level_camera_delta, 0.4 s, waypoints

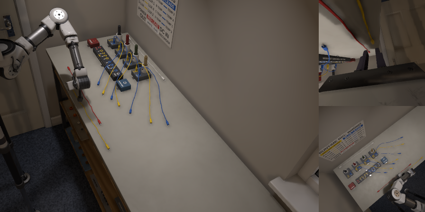R -374 1137 1308, -40 64 66, -85 0 -52, 21. Base. Camera 2047, 7 69 72, 99 -10 0

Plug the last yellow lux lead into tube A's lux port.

R474544534499499500500
